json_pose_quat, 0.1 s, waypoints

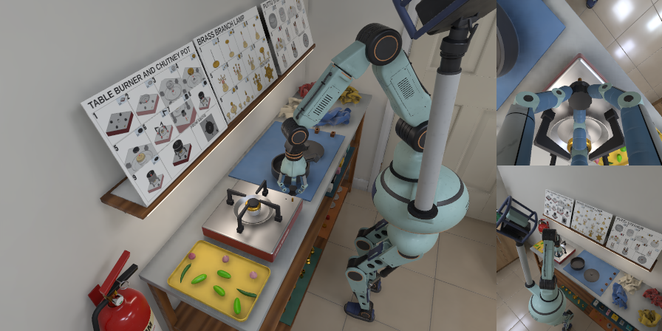R 342 266 958, 1 0 -100, -25 97 0, 24, tips 0 -19 146, 19 10 146, -17 11 146. Base. Camera 28 1108 1791, 40 -67 -62, -88 -46 -7
{"arm": {"position": [0.342, 0.266, 0.958], "rotation": [0.003, -0.128, 0.992, -0.002], "gripper": 0.024, "thumb": [0.000, -0.019, 0.146], "index": [0.019, 0.010, 0.146], "middle": [-0.017, 0.011, 0.146]}, "base": [0.000, 0.000, 0.000]}

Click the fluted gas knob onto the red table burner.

{"arm": {"position": [0.343, 0.266, 0.941], "rotation": [0.003, -0.128, 0.992, 0.001], "gripper": 0.010, "thumb": [0.000, 0.010, 0.128], "index": [-0.017, -0.011, 0.117], "middle": [0.018, -0.010, 0.117]}, "base": [0.000, 0.000, 0.001]}
